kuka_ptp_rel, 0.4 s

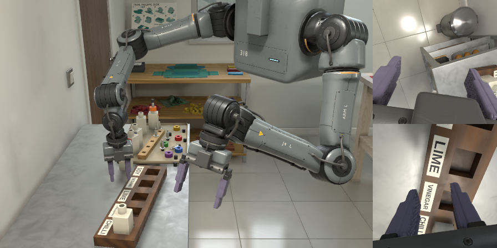R joints 75 35 -104 83 -66 -9 68, 495 -224 994, -1 0 -100, -94 35 1, 44. L joints 13 17 -24 118 40 -110 19, 490 220 1142, 33 1 -94, 50 -85 17, 94. Torso joints 638. Camera 967 874 1640, -52 -77 -36, -82 57 -1

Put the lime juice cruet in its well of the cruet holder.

R: PTP_REL {A1 1.17, A2 14.52, A3 -3.00, A4 9.45, A5 3.30, A6 -0.70, A7 -5.71}
L: PTP_REL {A1 0.08, A2 0.07, A3 -0.01, A4 0.09, A5 -0.03, A6 -0.16, A7 0.06}
SET_torso({t1 -0.9})
